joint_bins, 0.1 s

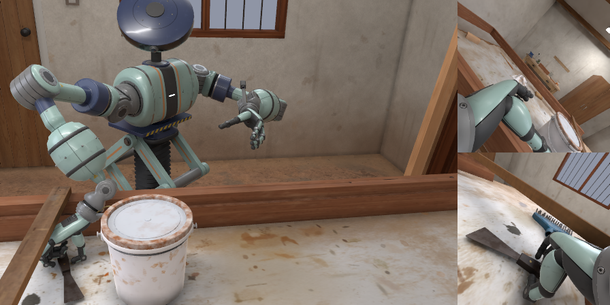R joints -19 119 -23 113 67 -75 153, 319 -647 0, 2 -19 -98, -42 -89 16, 22, tips 17 21 106, 17 72 108, 6 43 74, -10 40 66. L joints 72 26 -66 116 38 -42 128, 504 -142 261, -9 -98 -18, -99 8 7, 96, tips 15 12 123, 21 -106 124, 4 -107 125, -13 -107 122. Torso joints 263. Camera 1117 -1126 719, -50 76 -41, 83 56 4

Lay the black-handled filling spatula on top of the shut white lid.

130 127 127 127 130 129 125 47 128 128 128 128 127 128 128 128 128 128 128 128 128 128 128 128 128 128 128 255 128 128 128 128 128 128 128 128 128 128 128 128 128
